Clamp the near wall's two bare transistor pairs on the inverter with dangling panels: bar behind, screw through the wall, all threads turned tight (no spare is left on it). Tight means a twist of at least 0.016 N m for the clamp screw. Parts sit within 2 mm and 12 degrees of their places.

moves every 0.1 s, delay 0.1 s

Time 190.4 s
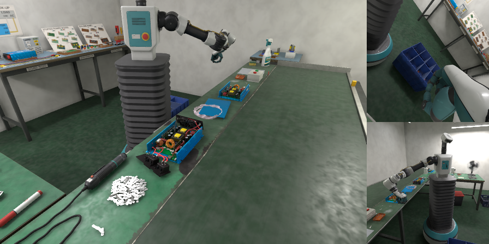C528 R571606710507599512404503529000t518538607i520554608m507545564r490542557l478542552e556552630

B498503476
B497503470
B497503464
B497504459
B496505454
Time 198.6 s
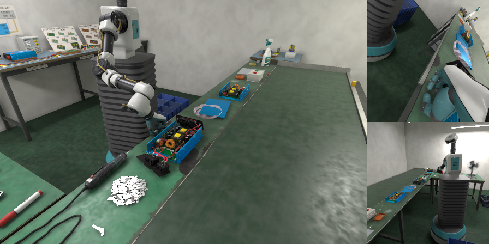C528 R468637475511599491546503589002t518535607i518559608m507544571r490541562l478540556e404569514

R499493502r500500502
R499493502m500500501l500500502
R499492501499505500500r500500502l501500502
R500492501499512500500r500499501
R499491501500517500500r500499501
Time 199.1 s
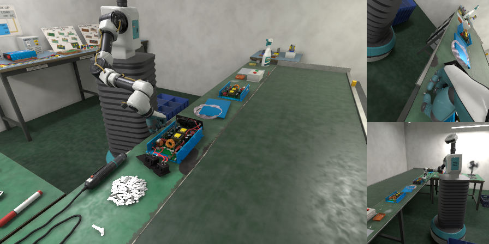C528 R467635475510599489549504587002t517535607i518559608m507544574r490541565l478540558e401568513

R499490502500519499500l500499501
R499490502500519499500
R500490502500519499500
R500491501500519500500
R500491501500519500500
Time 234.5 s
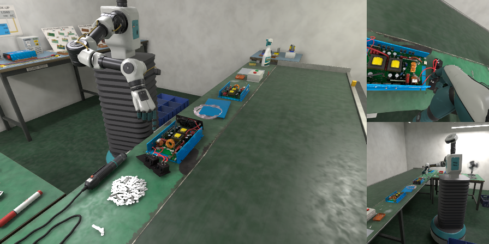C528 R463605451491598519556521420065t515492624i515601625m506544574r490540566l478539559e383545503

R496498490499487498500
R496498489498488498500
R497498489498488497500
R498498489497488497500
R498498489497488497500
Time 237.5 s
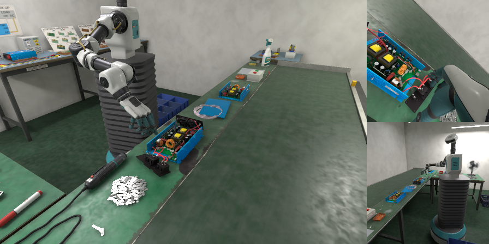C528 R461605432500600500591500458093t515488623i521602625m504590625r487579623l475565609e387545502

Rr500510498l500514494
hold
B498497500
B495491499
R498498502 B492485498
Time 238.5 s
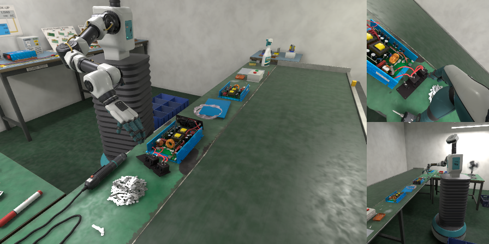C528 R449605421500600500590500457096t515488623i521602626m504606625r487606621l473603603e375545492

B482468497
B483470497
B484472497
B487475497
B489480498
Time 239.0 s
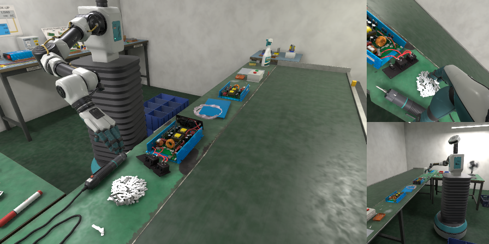C528 R433605407500600500590500456096t515488623i521602626m504606625r487606621l473603603e360545479

B492487499
B496493499
hold
hold
hold
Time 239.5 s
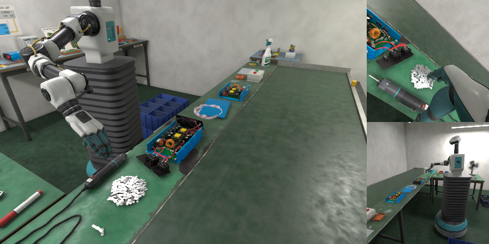C528 R427605401500600500590500455096t515488623i521602626m504606625r487606621l473603603e354544473

hold
hold
R498506500t500511502i500491500m500488500r500488500l500490505
R498513499
R499519498t500514501i500491500m500489500r500488500l500490504
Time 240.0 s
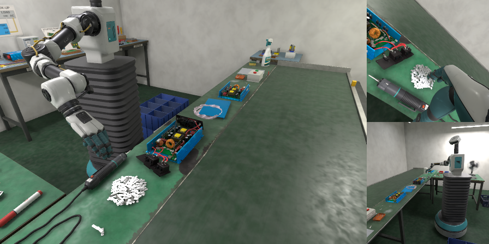C528 R427606401500600500589500455096t515491624i521600626m504602625r487603622l473600605e355546474

R499521498t500510500i500491499m500488500r500488500l500495502
R499522499t500509500i500497500m500495500r500495500l500495501
R499521500t500502500i500497500m500495500r500495500
R499520501t500502500i500497500m500497500
R499519502t500502500
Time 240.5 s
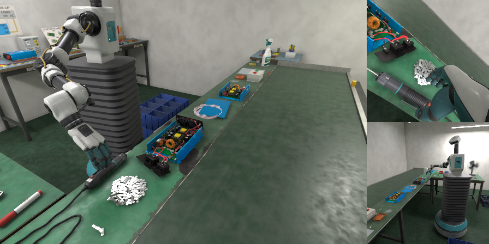C528 R426617400500600500590500455066t515507625i521588626m504587625r487587622l473587609e362555477

R499517502
R500515502t500500499m500499500
R500513501t500504500i500498500m500498500
R499512502t500500499i500499500m500499500
R499511502i500501500m500501500
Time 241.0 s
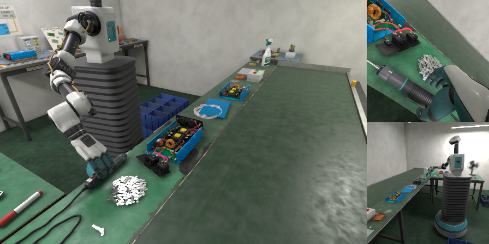C528 R426627399500600500589500455060t515509624i521584626m504584626r487585622l473587609e369560479

R499508502t500499500i500501500
R500506503
R499504503
R499501503
R499499502
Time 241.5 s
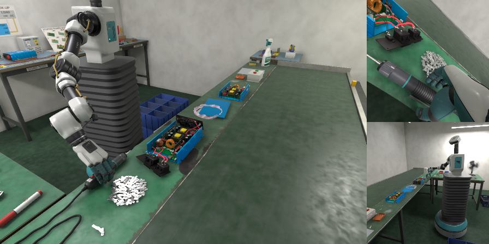C528 R426632399500600500590500455060t515509624i521584626m504584626r487585622l473587609e374561480

hold
R499498503
hold
hold
hold
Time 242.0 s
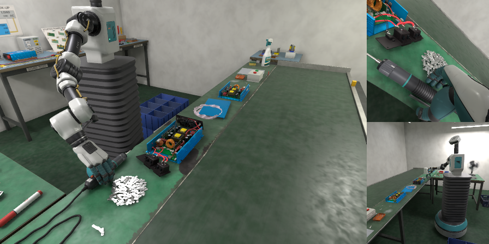C528 R426633399500600500589500455060t515509624i521584626m504584626r487585622l473587609e375561480

hold
hold
R499496503
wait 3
R500497503
Rt500505500i500496500m500495500r500495500l500495500
hold
Rt500505500i500495500m500495500r500495500l500495500
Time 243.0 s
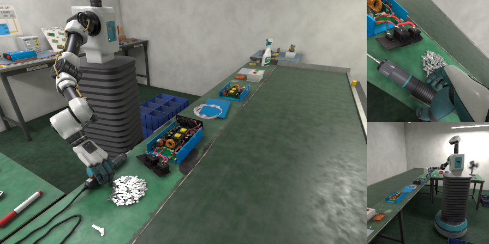C528 R426632399500600500589500455058t515510624i521583626m504583626r487584622l473585609e374561480

Rt500504500i500495500m500495500r500495500l500495500
Rt500504500i500495500m500495500r500495500l500495500
Rt500504500i500495500m500495500r500495500l500495500
Rt500499500i500494500m500495500r500495500l500495500
R500497503i500494500m500494500r500495500l500495500
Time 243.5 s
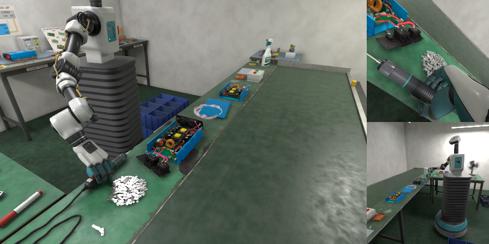C528 R426632399500600500589500455044t515516625i521575626m504575626r487575622l473577609e374561480

Ri500494500m500494500r500495500l500495500
Ri500494500m500494500r500495500l500495500
R499497503t500503500i500498500m500499500r500493500l500494500
Rt501514498i500494498m500497498r500498499
Rt502526494i500489496m500495497r500497499
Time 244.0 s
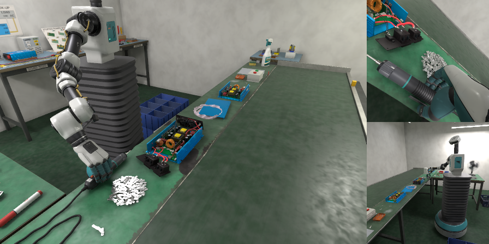C528 R427632399500600500590500455039t515514625i521568626m504568626r487568622l472568609e374561480

Rt503532492i500485495m500492497r501495499
Rt502528492i500485495r501495499
Rt502529492i499482495m501490497l500497500
Rr500494498
Rt501529492
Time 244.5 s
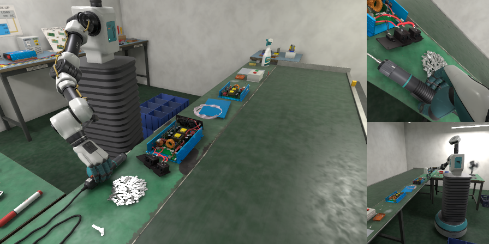C528 R426632399500600500590500455033t516520624i521567625m504568625r488568622l472566609e374561480

Ri500483495m500491497r500495499
hold
hold
hold
hold
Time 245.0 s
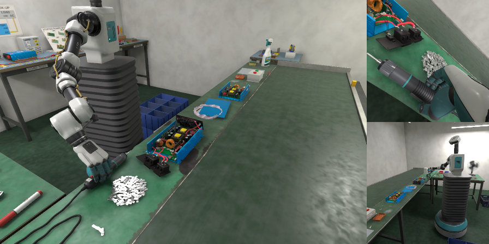C528 R426632399500600500590500455033t516519624i521566625m504567625r487567622l472564609e374561480

Rt501530491l501498500
hold
hold
hold
hold
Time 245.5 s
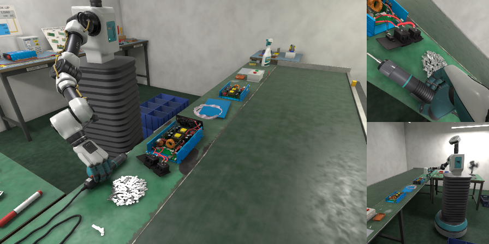C528 R426632399500600500590500455033t516519624i521566625m504567625r487567622l473564610e374561480

R499494503
R499491503
R499485503
R499480502t499530491
R499478502
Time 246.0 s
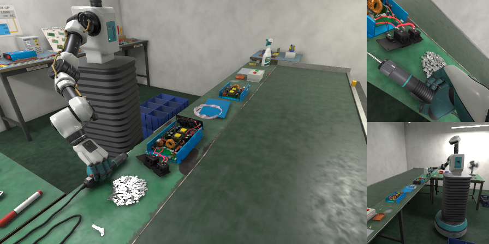C528 R426631400500600500590500455033t516519624i521567626m504567625r487567622l473564610e371561480

R499479502
R499485503
R499491503
hold
hold
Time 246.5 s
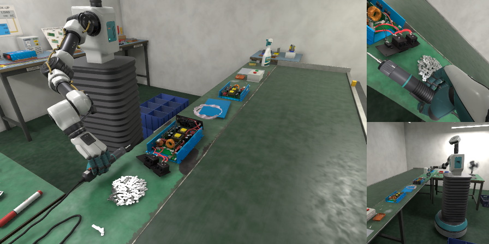C528 R426624400500600500589500455033t516519624i521567626m504567625r487567622l473564610e366559478

hold
hold
hold
Rt498530491r501495498
hold
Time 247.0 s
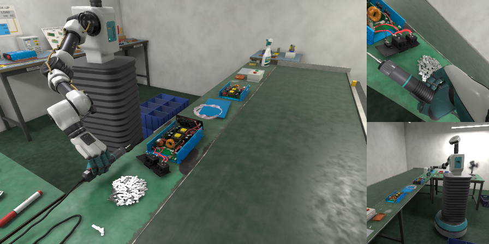C528 R426624400500600500589500455033t516519624i521567626m504567625r487567622l473564610e366559478

hold
Rm500492498
hold
hold
hold
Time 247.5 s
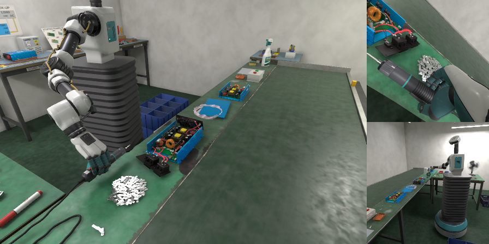C528 R426624400500600500589500455033t516519624i521566626m504567626r488567621l473564610e366559478

hold
hold
hold
hold
hold
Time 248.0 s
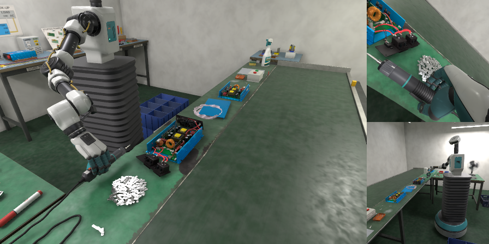C528 R426624400500600500589500455033t516519624i521567626m504567626r488567621l473564610e366559478

hold
hold
Rt497530491m501492497r500496499l501498499
hold
hold
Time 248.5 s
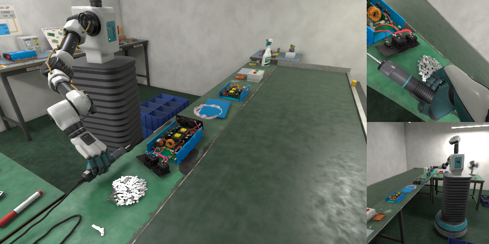C528 R426624400500600500589500455033t516519624i521566626m504567626r488567621l473564609e366559478

hold
hold
hold
hold
hold
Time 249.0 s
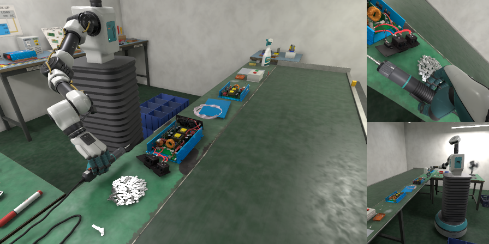C528 R426624400500600500589500455033t515519624i521566626m504567626r487567622l473564609e366559478

hold
Rl500499500
hold
hold
hold
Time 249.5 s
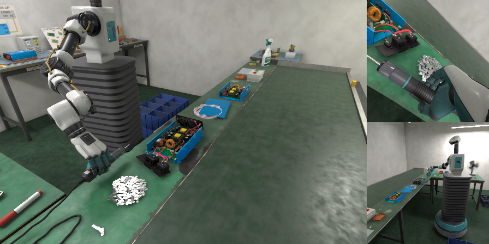C528 R426624400500600500589500455033t515519624i521566626m504567626r487567622l473565609e366559478

hold
hold
hold
hold
hold
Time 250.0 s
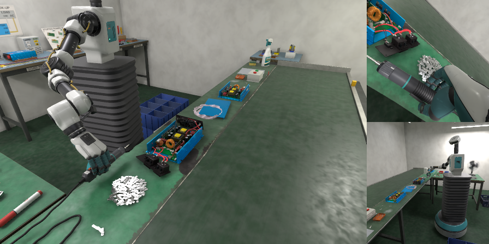C528 R426624400500600500589500455033t515519624i521566626m504567626r487567622l473565609e366559478

hold
hold
Rt500530492i499484495m500493498l500498499
hold
hold
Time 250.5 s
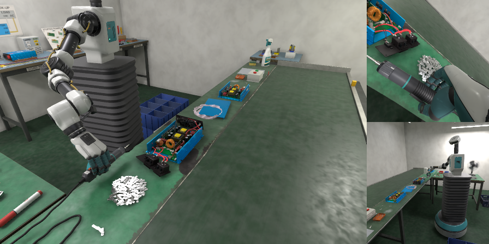C528 R426624400500600500589500455033t515519624i521566626m504567626r487567622l473564609e366559478

hold
hold
hold
hold
hold
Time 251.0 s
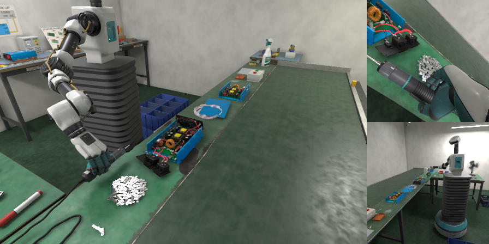C528 R426624400500600500589500455033t515519624i521566626m504567626r487567622l472564609e366559478

hold
hold
hold
hold
hold
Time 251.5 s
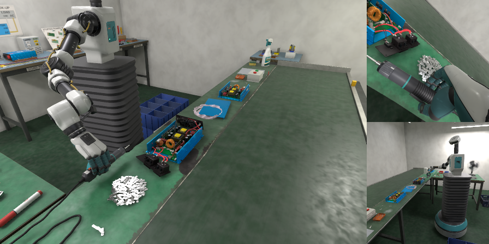C528 R426624400500600500589500455033t515519624i521566626m504567626r487567622l472564609e366559478

hold
hold
hold
hold
hold
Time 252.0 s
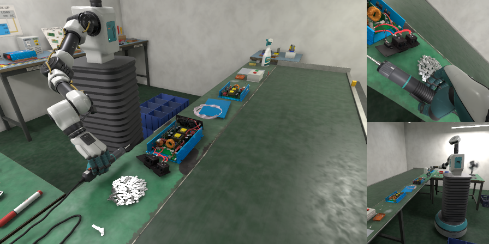C528 R426624400500600500589500455033t515519624i521566626m504567626r487567622l472564609e366559478

hold
hold
hold
hold
hold
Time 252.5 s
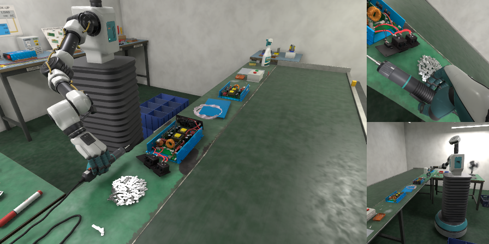C528 R426624400500600500589500455033t515519624i521566626m504567626r487567622l472564609e366559478

hold
hold
hold
hold
hold
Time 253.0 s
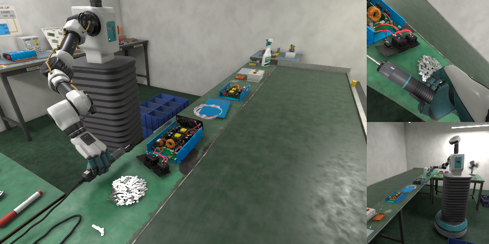C528 R426624400500600500589500455033t515519624i521566626m504567626r487567622l472564609e366559478

hold
hold
hold
hold
hold
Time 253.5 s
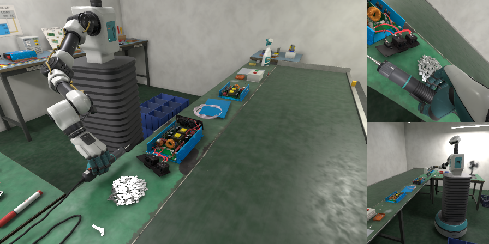C528 R426624400500600500589500455033t515519624i521566626m504567626r487567622l472564609e366559478

hold
hold
hold
hold
hold
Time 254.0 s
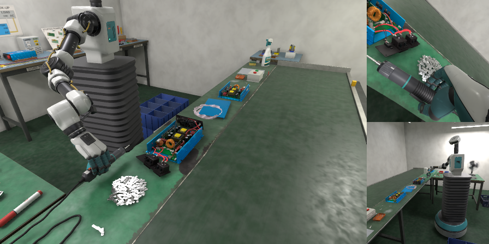C528 R426624400500600500589500455033t515519624i521566626m504567626r487567622l472564609e366559478

hold
hold
hold
hold
hold
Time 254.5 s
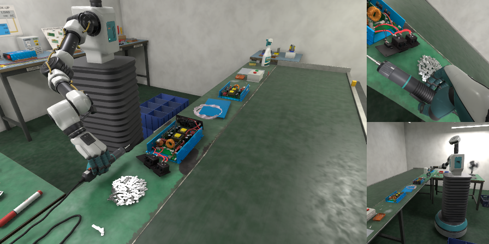C528 R426624400500600500589500455033t515519624i521566626m504567626r487567622l472564609e366559478

hold
hold
hold
hold
hold
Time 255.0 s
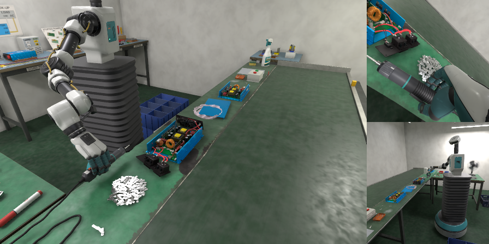C528 R426624400500600500589500455033t515519624i521566626m504567626r487567622l472564609e366559478

hold
Rt501531491m500492497r501495498l500499500
hold
hold
hold
